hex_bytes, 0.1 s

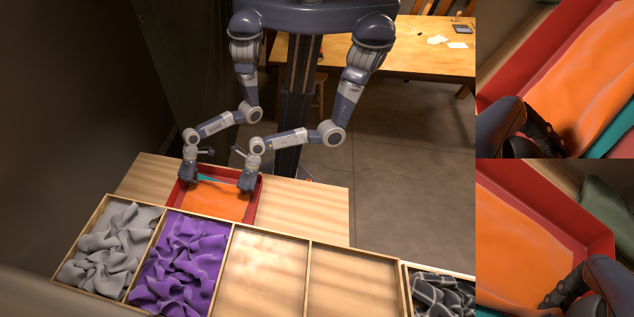R -276 973 602, 2 100 6, -34 7 -94, 0, tips 16 37 124, 25 47 125, 6 48 126, -10 43 56, -22 42 51. L -34 974 552, 3 100 6, 48 -7 88, 0, tips 14 -39 124, 24 -46 124, 6 -47 125, -10 -43 56, -22 -42 51. Base. Camera 1017, -6 80 60, 100 7 0

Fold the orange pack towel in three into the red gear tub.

800800800800800800FFF7E06F98868348C784680C8CD8538007F981B8047ED820800800800800800800FF37E091388683473884781473984D80180E82880480D820800800800
